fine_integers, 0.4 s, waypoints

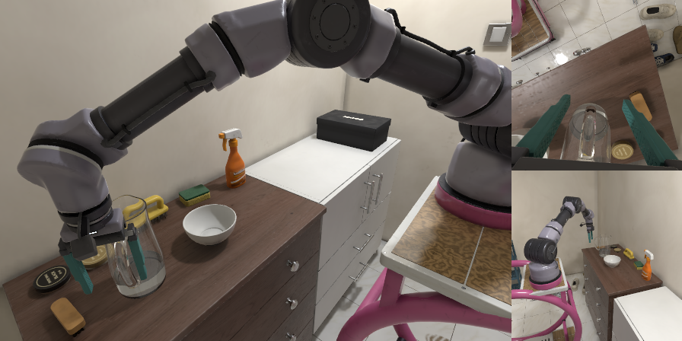R 667 521 974, 6 -4 -100, 50 87 0, 80. Camera 221 614 1367, 62 -65 -45, -74 -67 -4
66681,52119,97442,7935,29679,-313,8000

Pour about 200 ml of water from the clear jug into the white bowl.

65290,52165,96337,7224,26391,-1534,8000
